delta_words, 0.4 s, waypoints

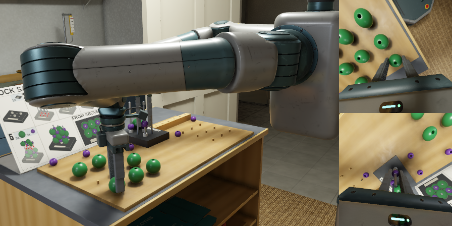R -104 407 1291, 0 100 0, -99 0 -10, 26. L -158 462 901, 0 100 0, 42 0 -91, 47. Base. Camera 502, -1 27 96, 100 2 0

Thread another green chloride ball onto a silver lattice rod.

R right 1 down 26 tipaway 0 close 4 L up 4 tipaway 0 close 5 B500500500
